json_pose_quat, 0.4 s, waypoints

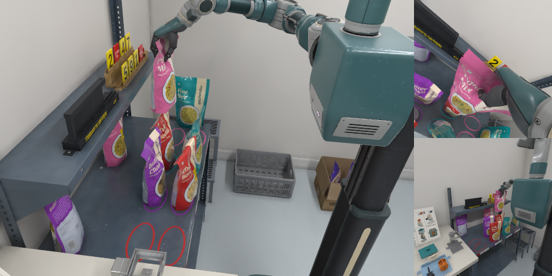R 529 -332 469, 5 0 -100, 100 2 5, 1, tips 18 47 121, 22 64 128, 4 63 126, -13 66 122, -27 83 109. Base. Camera 323 705 850, 4 -83 -55, -100 -8 5
{"arm": {"position": [0.529, -0.332, 0.469], "rotation": [0.018, 0.698, 0.715, 0.019], "gripper": 0.001, "thumb": [0.018, 0.047, 0.121], "index": [0.022, 0.064, 0.128], "middle": [0.004, 0.063, 0.126], "ring": [-0.013, 0.066, 0.122], "little": [-0.027, 0.083, 0.109]}, "base": [0.000, 0.000, 0.000]}

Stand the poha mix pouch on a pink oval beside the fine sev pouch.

{"arm": {"position": [0.528, -0.331, 0.470], "rotation": [0.018, 0.698, 0.715, 0.020], "gripper": 0.000, "thumb": [0.019, 0.058, 0.116], "index": [0.021, 0.055, 0.125], "middle": [0.004, 0.059, 0.125], "ring": [-0.012, 0.066, 0.122], "little": [-0.028, 0.084, 0.109]}, "base": [-0.001, -0.073, -0.008]}
